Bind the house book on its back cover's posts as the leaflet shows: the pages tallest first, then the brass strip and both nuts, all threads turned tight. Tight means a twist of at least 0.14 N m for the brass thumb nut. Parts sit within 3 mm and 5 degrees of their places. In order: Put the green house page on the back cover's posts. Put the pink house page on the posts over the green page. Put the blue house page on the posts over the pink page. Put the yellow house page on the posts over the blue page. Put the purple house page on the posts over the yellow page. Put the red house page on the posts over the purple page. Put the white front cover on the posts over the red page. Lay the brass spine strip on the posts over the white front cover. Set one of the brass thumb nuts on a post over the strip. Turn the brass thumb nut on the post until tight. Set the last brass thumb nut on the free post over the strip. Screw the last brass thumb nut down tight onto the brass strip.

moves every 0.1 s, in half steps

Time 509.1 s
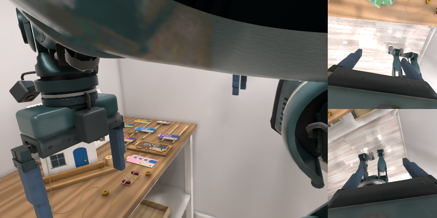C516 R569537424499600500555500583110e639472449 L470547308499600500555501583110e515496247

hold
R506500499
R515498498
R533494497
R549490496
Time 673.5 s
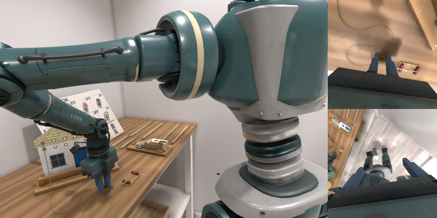C516 R572493431499600500594500534110e647442425 L445605380500600500543500591020e434504323

L508436516500474500500
L514456531500452500500
L522480545500432500500
L527494556500416500500
L529500560500408500500
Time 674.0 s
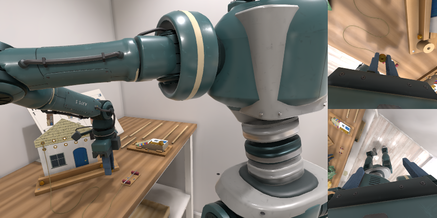C516 R572493431499600500594500534110e647442425 L450595389500600500495500600020e432505326

L530500561501404502500e478510572
L530500561503406501500e482506574
L531500563503406501500e485500579
L531500563502404499500e491504578
L529500560500406500500
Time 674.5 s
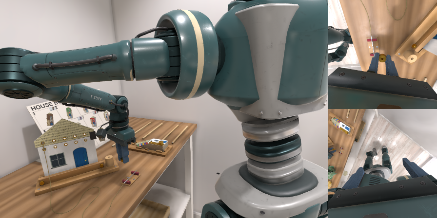C516 R573493431499600500594500534110e647442425 L458595406500600500420500560020e428507347

L531500559502406499500
L530498561502404499500
L530500561500404500500
L530500561500406500500e510510571
L532500560502406499500e512506567
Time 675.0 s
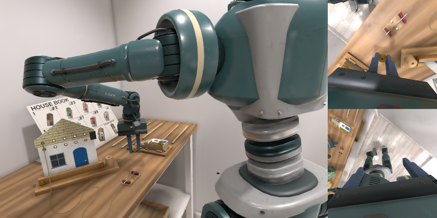C516 R572493431499600501594500534110e647442425 L465596421501600500401500484020e429510366

L530498561503406501500e516514562
L530500561501404502500e518516561
L532502560500404500500e521512562
L531500563502404499500
L530498561502408499500
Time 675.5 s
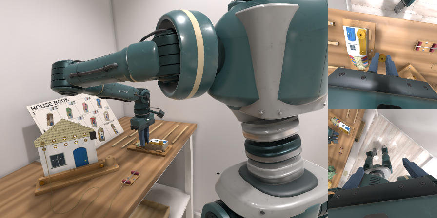C516 R573493431499600500594500534110e647442425 L474596440500600500457500410020e434514383

L527500553502414499500
L524500548500422500500
L518500538500442500500
L512500523500466500500
L503498510502484499500
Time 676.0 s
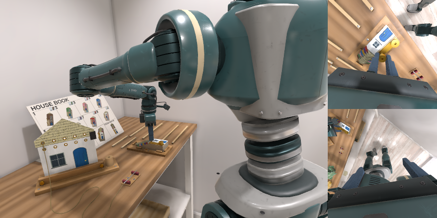C516 R573493431499600500594500534110e647442425 L479596451500600500517500401020e440517393

hold
hold
hold
hold
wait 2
L500506500498500501500
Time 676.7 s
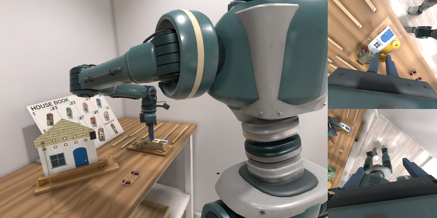C516 R572493431499600500594500534110e648442425 L479596451501600500519500402020e440517393

L500512500
L500514500
L500514500
L500514500
L500510500
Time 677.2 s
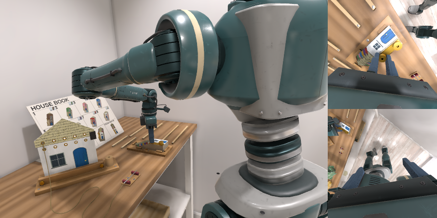C516 R572493431499600500594500534110e648442425 L479599451500600500519500402020e441519393

L500506500
hold
hold
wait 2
L500502500500544500500e501490506
L500502500500590500500
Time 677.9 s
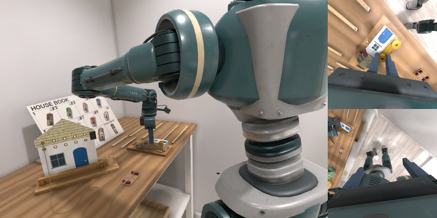C516 R573493431499600500594500534110e648442425 L479600451500600500497500400020e441518393

L500502500498608501500
L500502500498610501500
L500502500500608500500
L500502500500610500500
L500502500498610501500e502488508
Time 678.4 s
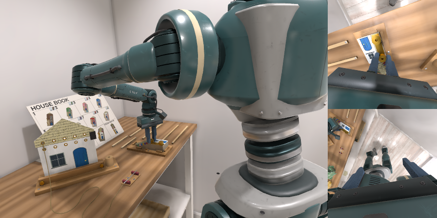C516 R573493431499600500594500534110e648442425 L479600451500600500413500450020e441516394

L501502502498608501500
L501502502498608501500
L501502502500610500500
L501502502500610500500
L503502501500610500500e501486506
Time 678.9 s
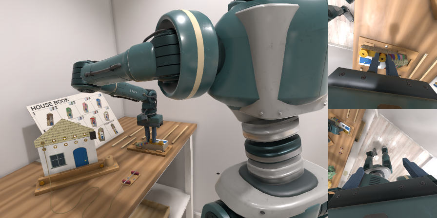C516 R572493431499600500594500534110e647442425 L479600451500600500407500538020e441514395

L503502501500608500500
L503502501498610501500
L503502501498610501500
L503502501497608499500
L502502499499608498500
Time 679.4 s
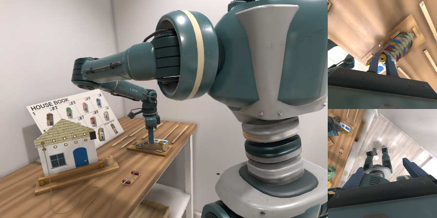C516 R572493431499600500594500534110e647442425 L479600451500600500492500600020e442512396

L502502499499610498500
L502502499497608499500e505492509
L502502499497608499500
L502502499497610499500
L502502499498610501500
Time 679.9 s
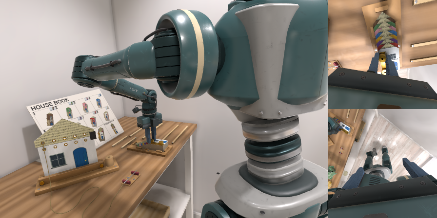C516 R572493431499600500594500534110e648442425 L479600452500600500581500559020e442510397

L502502499498608501500
L501502497498608501500e505492509
L501502497498610501500
L501502497498602501500
L502502499498564501500
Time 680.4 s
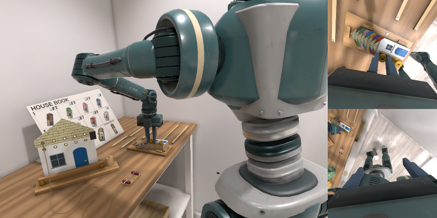C516 R572493431499600500594501534110e648442425 L479600451501600501595500469020e442509398

L500502500498524501510
L499502498498504501508
hold
L500500500
hold
hold
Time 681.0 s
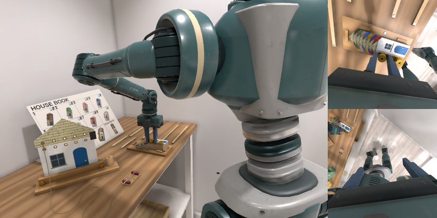C516 R572493431499600500594501534110e648442425 L479600451500600500594500465028e442509398

L498500501500456500500
L498500501500412500500
L500500500501396502500
L501500502503396501500e500502500
L500500500502394499500
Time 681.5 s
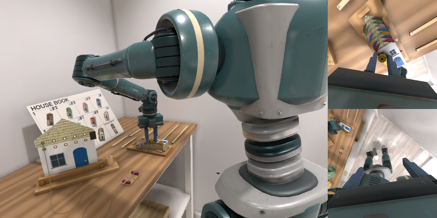C516 R572493431499600500594500534110e648442425 L479600451500600500594500534028e442510398

L500498500502394499500
L500500500500394500500
L500500500500394500500
L500500500503394501500e500502500
L500500500503394501500
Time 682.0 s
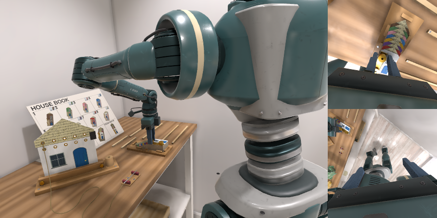C516 R573493431499600500594500534110e647442425 L479600451500600500515500599028e442511397

L500500500500396500500
L500500500500394500500
L500500500502394499500
L500500500502396499500e499500498
L500500500500394500500
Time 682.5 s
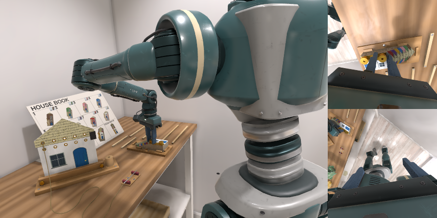C516 R572493431499600500594500534110e647442425 L479600451500600500426500567028e441513396

L501500502501396502500
L500500500501394502500
L500500500502394499500
L499500498502396499500
L500500500500396500500
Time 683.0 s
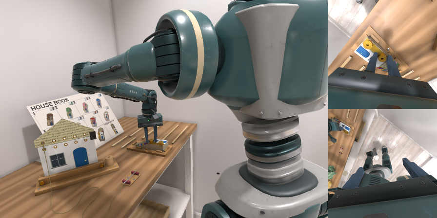C516 R572493431499600500594500534110e647442425 L479600451500600500401500485028e441515395

L502500499500396500500e500502500
L503500501501394502500
L501500502501394502500
L500500500502394499500
L497500499502394499500
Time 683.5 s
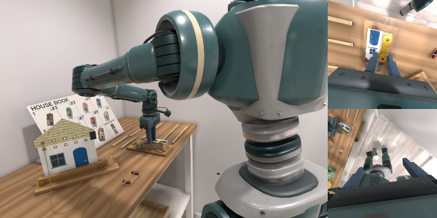C516 R573493431499600500594501534110e648442425 L479600451500600500467500406028e441517394

L500500500500396500500
L500500500500394500500e502506499
L501500502500400500500
L500502500500438500500
L500502500500478500500
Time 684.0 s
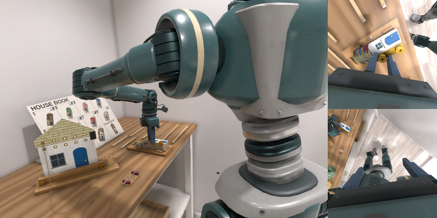C516 R572493431499600501594501534110e647442425 L479600451500600499540500408028e441519394

hold
L500500500500500500486
hold
hold
hold
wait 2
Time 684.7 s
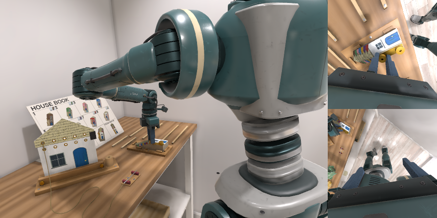C516 R572493431499600500594501534110e648442425 L479600451500600500542500409020e441520393

L500500500500508500490
L500500500500544500500
L500500500500584500500
L500500500500602500500
L500500500500604500500e499484505
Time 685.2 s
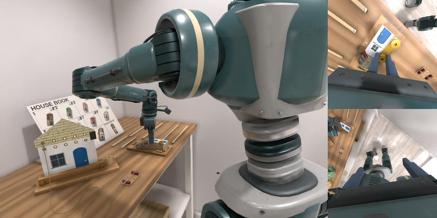C516 R572493431499600500594501534110e648442425 L479600451500600500492500400020e441519394

L500500500500606500500
L500500500498606501500
L500500500498604501500
L500500500498606501500
L500500500500606500500
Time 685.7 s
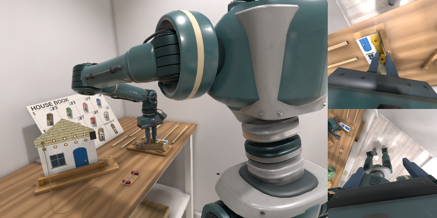C516 R572493431499600500594500534110e647442425 L479600451500600500413500451020e441516395

L500500500500606500500
L500500500498606501500e502484508
L500500500498606501500
L500500500498606501500
L500500500500604500500
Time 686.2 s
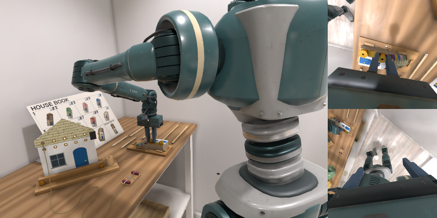C516 R573493431499600500594500534110e647442425 L479600451500600500411500546020e441513396

L500500500500604500500
L502500499500606500500
L502500499498606501500
L502500499498606501500e505490509
L502500499498606501500
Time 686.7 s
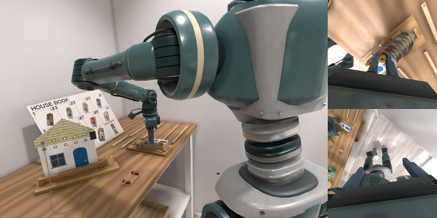C516 R572493431499600500594500534110e647442425 L479600451500600500479500598020e442512396

L502500499498604501500
L502502499497606499500
L502502499497606499500
L502500499498604501500
L501500497498606501500e503492505
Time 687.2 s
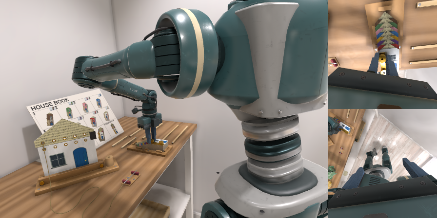C516 R572493431499600500594500534110e648441426 L479600452500600500576500565020e442511397

L501500497498608501500
L501500497498606501500
L501500497498604501500
L499500498498598501500
L499500498498564501500
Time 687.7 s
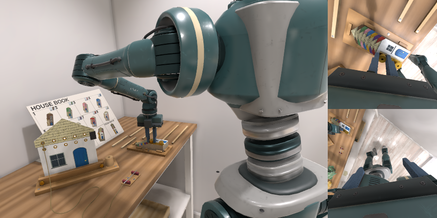C516 R573493431499600500594500534110e648441426 L479600451500600501597500474020e442509398

L499500498498522501510
L499500498498502501508
hold
L501500502500500500500
hold
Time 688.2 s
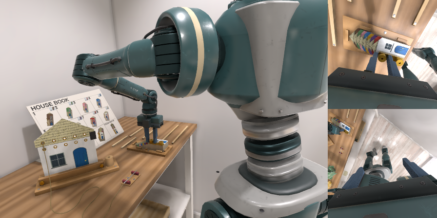C516 R572493431499600500594501534110e648441426 L479600451500600500594500465028e442509398

hold
hold
L500500500500456500500
L500500500500412500500
L497500499502396499500
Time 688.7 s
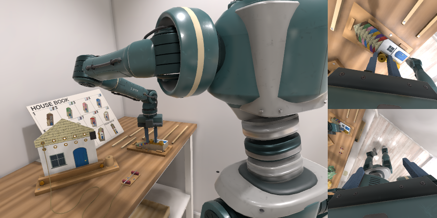C516 R573493431499600500594501534110e648441426 L479600451500600499600500505028e442510398

L497500499503396501500
L500500500501396502500
L502502499500394500500e499500498
L501500502502394499500
L501498502502396499500
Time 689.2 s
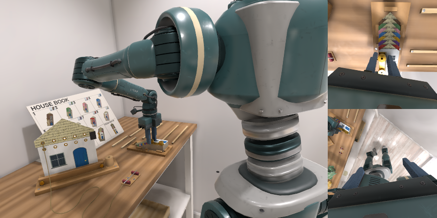C516 R573493431499600500594501534110e648441426 L479600451500600500560500580028e442511397

L499500498500394500500
L500500500500394500500
L500500500501394502500
L500500500503394501500
L500500500502394499500e498502497
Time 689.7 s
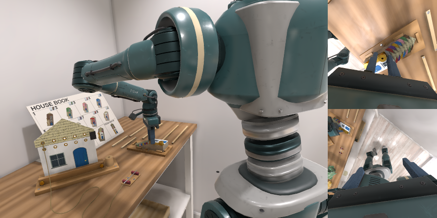C516 R573493431499600500594501534110e648441426 L479600451500600500457500590028e442514396

L500500500502394499500
L501500502500394500500
L500500500500396500500
L500500500500396500500
L500500500501396502500
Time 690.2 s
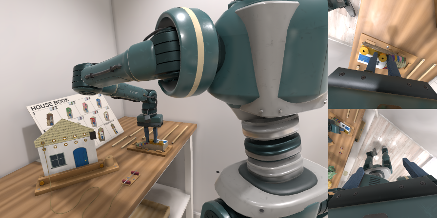C516 R572493431499600500594501534110e648441426 L479600451500600500401500515028e441516395

L500502500501394502500
L500500500502394499500e498502497
L500500500502396499500
L500500500500396500500
L500500500500394500500
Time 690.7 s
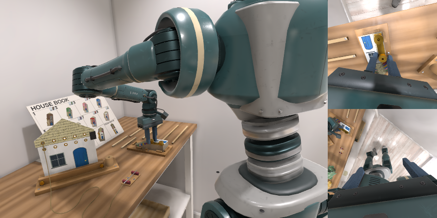C516 R572493431499600500594501534110e648441426 L479600451500600500433500426028e441518394

L500500500501392502500
L500500500500396500500
L500500500502396499500
L500500500500394500500e501506497
L502500499500400500500
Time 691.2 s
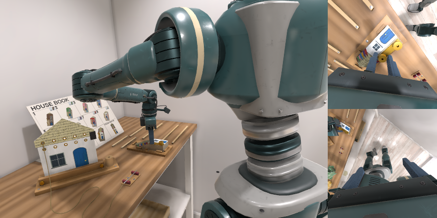C516 R572493431499600500594500534110e648441426 L479600451500600500524500403028e441521392

L500500500500438500500
L500500500500478500500
hold
L500500500500500500486
hold
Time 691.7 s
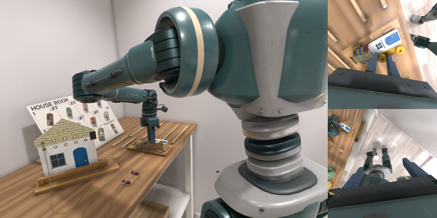C516 R572493431499600500594500534110e648441426 L479600451500600500541500409025e441522392

hold
hold
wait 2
L500500500500506500490
L500500500500544500500
L500500500500584500500
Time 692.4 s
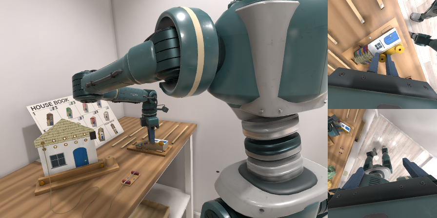C516 R573493431499600500594501534110e648441426 L479600451500600500529500404020e441522392

L500500500500602500500
L500500500500604500500
L500500500498604501500e500484507
L500500500498604501500
L500500500498606501500
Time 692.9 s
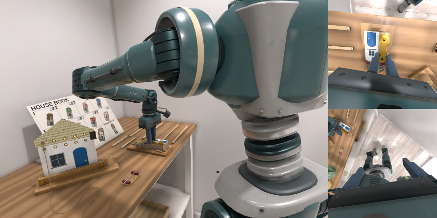C516 R572493431499600500594501534110e648441426 L479600451500600500438500422020e441519394

L500502500500606500500
L500502500500606500500
L501502502498606501500
L501500502498606501500e503486510
L501502502500606500500
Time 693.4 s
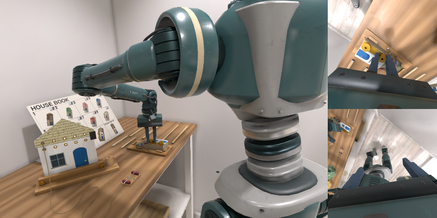C516 R572493431499600501594500534110e648441426 L479600451500600500400500508020e441516395

L500502500500606500500
L500502500500606500500
L500500500498606501500
L502500499498606501500
L502500499498606501500e502488508
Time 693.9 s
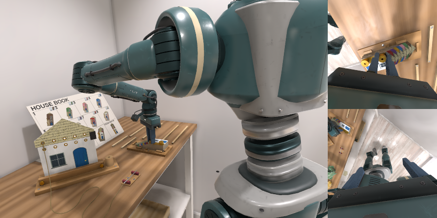C516 R572493431499600500594500534110e648441426 L479600451500600500452500588020e441514395

L502500499498606501500
L502500499498606501500
L502500499497606499500
L502502499497606499500
L501500497498606501500
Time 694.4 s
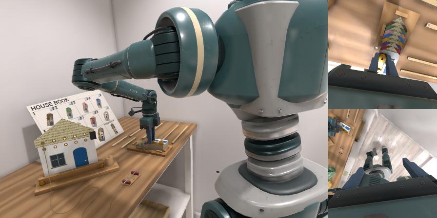C516 R572493431499600500594501534110e648441426 L479600452500600500546500589020e442512396

L502500496498606501500e500486504
L501502497498606501500
L501502497496606500500
L501500497497604502500
L501500497498604501500
